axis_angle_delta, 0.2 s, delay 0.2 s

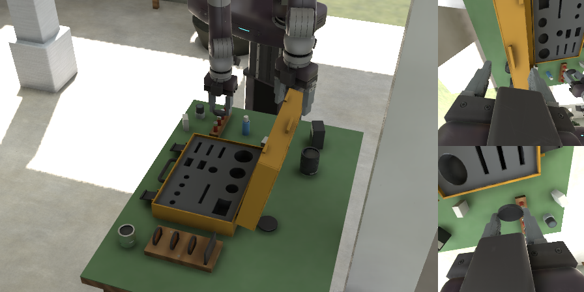R 305 107 137, 0 -1 -100, 33 -94 1, 44. L 407 431 362, 0 0 -100, 0 -100 0, 71. Base. Camera 1405 1031 1177, -59 -50 -64, -65 76 0

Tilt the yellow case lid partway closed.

right position: 0.1 -0.2 0.0; rotation: 0.89 0.40 -0.20 0.1; gripper: 3.7
left position: 0.1 -0.3 0.0; rotation: 0.94 0.30 -0.19 0.1
